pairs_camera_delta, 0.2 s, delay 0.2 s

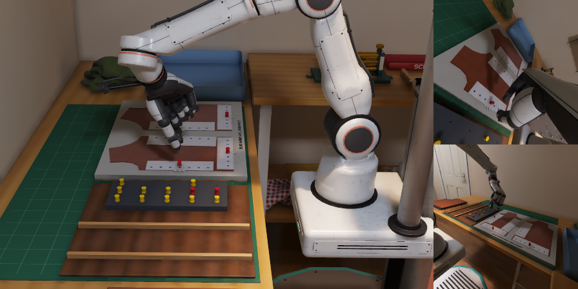R -103 -13 1511, 31 90 30, 9 -34 94, 13, tips 21 41 177, 22 89 179, 9 61 105, -14 58 93, -30 55 85. Base. Camera 785, 1 -89 -46

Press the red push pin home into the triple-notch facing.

position x=+3 y=+6 z=-2 rotation rx=+1.2 ry=-2.6 rz=+3.9 grip=-11 thumb thumb_x=+1 thumb_y=+12 thumb_z=-2 index index_x=+2 index_y=-11 index_z=-3 middle middle_x=+0 middle_y=+1 middle_z=-1 ring ring_x=+0 ring_y=+0 ring_z=-1 little little_x=+0 little_y=+0 little_z=-1 | base forward=+0 left=+0 turn_left=+0.0
